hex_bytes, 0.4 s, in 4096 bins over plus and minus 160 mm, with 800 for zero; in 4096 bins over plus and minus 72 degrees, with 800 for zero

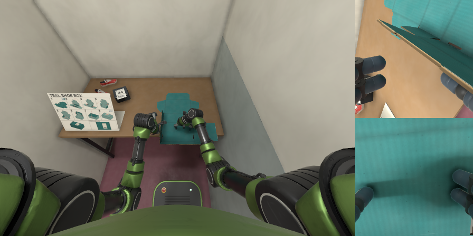R 46 838 448, 3 99 11, 100 -2 -1, 90, tips 0 -56 145, 12 52 147, -12 51 146. L -142 699 430, 0 66 75, 26 73 -64, 59, tips 0 38 138, 12 -38 139, -12 -38 139. Base. Head 0 57. Camera 857, 0 84 54, 100 0 0

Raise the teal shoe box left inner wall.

8008008008008008004CE80080080080080080080080080081F8878FF6A97334A4864800800800800800800800800800800800800800800
